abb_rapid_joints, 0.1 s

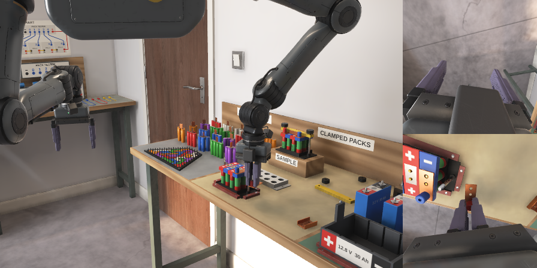R joints 33 75 -109 121 -19 -42 -34, 116 -338 73, 0 0 -100, -62 -79 0, 13. L joints -27 7 -13 130 0 -102 15, 261 186 184, 0 0 -100, 0 -100 0, 94. Torso joints 720. Base. Camera -907 2 523, 95 -17 -27, -18 -98 -2
T_ROB_R: MoveAbsJ [32.5,75.0,-109.3,120.8,-18.8,-42.2,-34.0], vmax, fine, tool0;
T_ROB_R: g_MoveTo 12.5;
T_ROB_L: MoveAbsJ [-27.1,7.0,-13.4,129.9,0.1,-101.9,15.0], vmax, fine, tool0;
T_ROB_L: g_MoveTo 94.0;
Set_torso [719.9];
Set_base [0.0,0.0,0.0];

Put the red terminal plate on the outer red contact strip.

T_ROB_R: MoveAbsJ [37.8,77.8,-104.1,128.4,-33.9,-43.4,-21.3], vmax, fine, tool0;
T_ROB_R: g_MoveTo 6.7;
T_ROB_L: MoveAbsJ [-27.0,7.0,-13.3,129.9,0.1,-102.1,14.9], vmax, fine, tool0;
